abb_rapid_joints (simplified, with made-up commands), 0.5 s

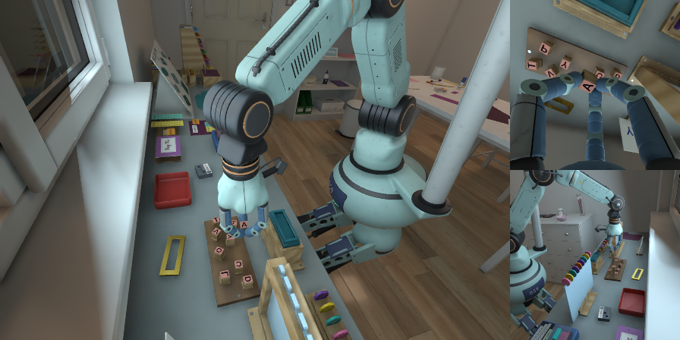R joints -38 26 89 -5 60 -54, 388 322 127, -9 -1 -100, -7 100 0, 14, tips 0 -27 147, 7 5 147, -8 5 147. Torso joints 149. Camera 423 643 515, -11 -80 -59, -99 8 8
MoveAbsJ [-38.0,25.8,89.2,-4.8,60.5,-53.5], v10, fine, tool0;
g_MoveTo 13.7;
Set_thumb [0.0,-26.8,146.6];
Set_index [7.3,5.0,147.0];
Set_middle [-7.6,4.7,147.2];
Set_torso [148.6];

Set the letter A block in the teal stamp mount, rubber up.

MoveAbsJ [-39.3,20.8,97.3,-3.0,61.1,-108.3], v150, fine, tool0;
g_MoveTo 10.0;
Set_thumb [0.0,-25.1,146.3];
Set_index [6.2,3.5,146.4];
Set_middle [-7.1,4.2,146.4];
